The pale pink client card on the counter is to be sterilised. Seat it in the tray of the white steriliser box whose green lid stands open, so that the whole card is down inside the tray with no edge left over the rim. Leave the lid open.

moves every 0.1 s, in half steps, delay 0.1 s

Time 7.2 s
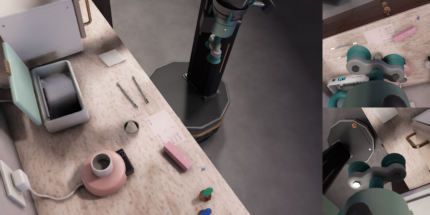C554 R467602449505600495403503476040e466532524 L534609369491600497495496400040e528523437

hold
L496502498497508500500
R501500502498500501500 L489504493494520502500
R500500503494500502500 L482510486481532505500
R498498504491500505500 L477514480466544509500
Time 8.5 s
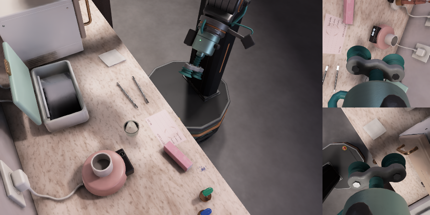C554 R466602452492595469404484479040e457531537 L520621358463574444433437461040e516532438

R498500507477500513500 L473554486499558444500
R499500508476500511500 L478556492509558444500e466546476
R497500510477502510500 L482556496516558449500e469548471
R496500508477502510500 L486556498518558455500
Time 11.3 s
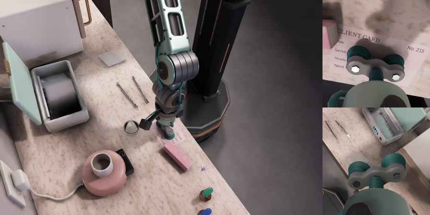C554 R464602456472567431410456494040e451531552 L510681359500600500449500586000e498580412

hold
hold
hold
L498500504
L495496509
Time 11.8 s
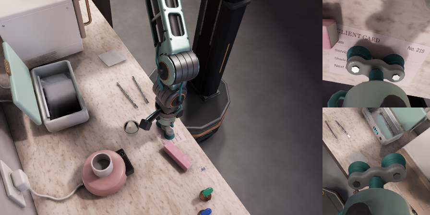C554 R464602457472567431410456494040e451531552 L510681359500600500449500586000e499580412

L488494517e486498524
L484490525
L484480528497500502500
L485466522494500505500
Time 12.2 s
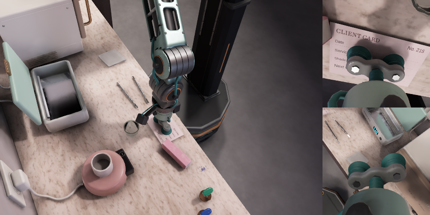C554 R464602456472567431410456494040e451531552 L507678364499600499450500586000e495578418

L484452515487500513500
L481442508481500521500
L478442505477502523500
L477446506477502523500
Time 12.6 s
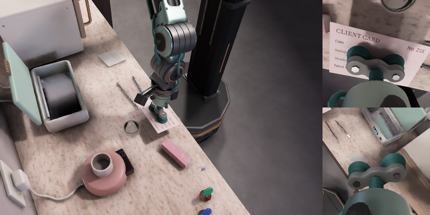C554 R464602456472567431410456494040e451531552 L503668366488599488449504586000e494571425

L474454506476502521500
L470458504475502523500e506458533
L467462503476500524500e514452524
L467466503476500524500e515456522
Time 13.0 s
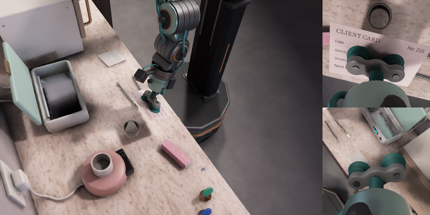C554 R464602456472567431410456494040e451531552 L497658367471591471449512585000e494563433

L465470505475502523500e512464521
L462472504475502523500e509472518
L460478504476502524500e505482516
L461482505475500523500e504488515
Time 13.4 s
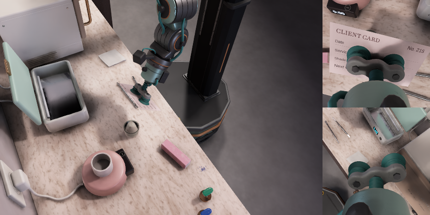C554 R464602456472567431410456494040e451531552 L490652368456578455447518583000e497554438

L470486504481500518500e502492512
L480492503487500513500e499498506
hold
L497500500
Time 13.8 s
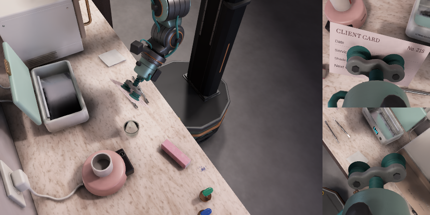C554 R464602456472567431410456494040e451531552 L484650368448566446445522580000e498553440

hold
hold
L488498504503502498500e507488499
L472496510505502493500e515476503
L448494515510500487500e520466509
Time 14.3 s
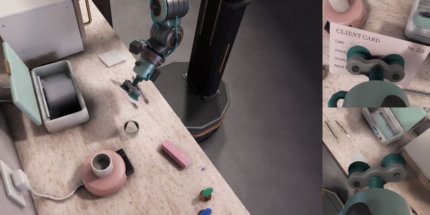C554 R464602456472567431410456494040e451531552 L481649369448567447446522581000e499550440

L429494520516502482500e522464505
L421494522519502479500e523470494
L421496522521502478500e521478481
L419498521521502475500e518488471
